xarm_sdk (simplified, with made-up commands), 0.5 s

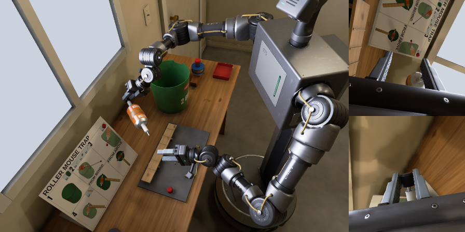R 725 -234 254, 69 -12 -72, -72 -26 -64, 25. L 596 95 191, 92 -33 -21, 23 2 97, 55. Base. Camera 571 702 1158, -5 -65 -76, -98 16 -7
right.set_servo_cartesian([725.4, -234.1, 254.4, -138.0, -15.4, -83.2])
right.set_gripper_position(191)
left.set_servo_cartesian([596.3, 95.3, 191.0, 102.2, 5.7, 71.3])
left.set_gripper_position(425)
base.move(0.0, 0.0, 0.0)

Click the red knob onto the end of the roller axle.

right.set_servo_cartesian([725.3, -234.0, 254.7, -138.1, -15.2, -83.2])
right.set_gripper_position(0)
left.set_servo_cartesian([596.4, 151.1, 157.2, 120.9, 15.4, 71.5])
